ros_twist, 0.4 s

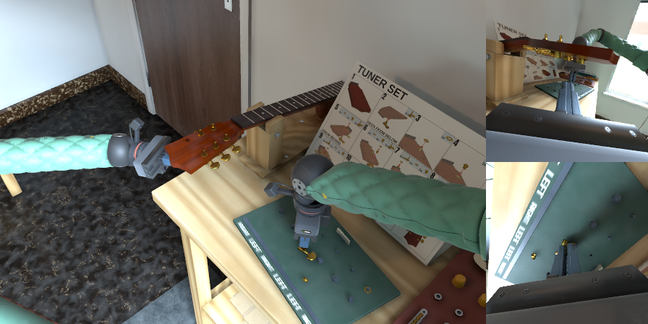R 663 -140 867, 0 0 -100, 96 27 0, 4. L 699 185 936, 6 -98 19, -100 -6 0, 0. Base. Camera 73 -295 1719, 62 33 -71, 46 -89 -1

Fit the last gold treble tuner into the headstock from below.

right_twist: {linear: {x: -0.019, y: 0.012, z: 0.051}, angular: {x: 0.00, y: -0.01, z: 0.51}}
right_gripper: {position: 0.000}
left_twist: {linear: {x: 0.000, y: 0.000, z: 0.000}, angular: {x: 0.00, y: 0.00, z: 0.00}}
left_gripper: {position: 0.000}
cmd_vel: {linear: {x: 0.000, y: 0.000}, angular: {z: 0.000}}
